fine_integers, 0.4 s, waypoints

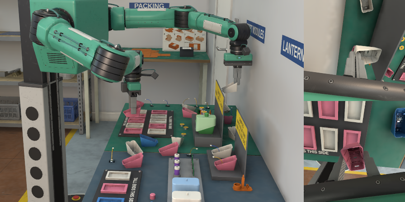R 352 -87 908, -1 0 -100, 51 -86 -1, 38. L 743 122 1008, 2 0 -100, -97 -26 -2, 0. Base. Camera 890 -1567 1382, -28 92 -27, 96 30 1
35237,-8667,90825,-30262,-8253,90,3767,74337,12197,100787,-24792,19032,-221,46,0,0,0

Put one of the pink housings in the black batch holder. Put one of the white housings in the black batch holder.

35101,-7184,88614,-31104,-3959,127,3539,72774,12311,106453,-24949,19146,8,0,0,1,1
